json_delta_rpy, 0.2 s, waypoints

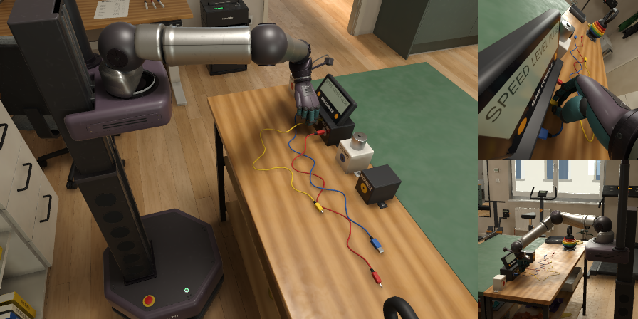R 618 6 47, 5 0 -100, -7 -100 -1, 5, tips 14 37 124, 22 59 125, 6 56 125, -10 43 56, -22 42 51. Base. Camera 103 -832 816, 21 67 -71, 96 -29 1

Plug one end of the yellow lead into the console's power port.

{"arm": {"position": {"x": 10.8, "y": 1.3, "z": 2.5}, "rotation": {"roll": -0.4, "pitch": -0.6, "yaw": -5.0}, "grip": 0.00, "thumb": {"thumb_x": 7.3, "thumb_y": 42.3, "thumb_z": -25.7}, "index": {"index_x": -2.6, "index_y": -22.5, "index_z": -11.0}, "middle": {"middle_x": -2.0, "middle_y": -22.0, "middle_z": -13.9}, "ring": {"ring_x": -0.3, "ring_y": -0.4, "ring_z": -0.3}, "little": {"little_x": 0.4, "little_y": 0.0, "little_z": -0.1}}}
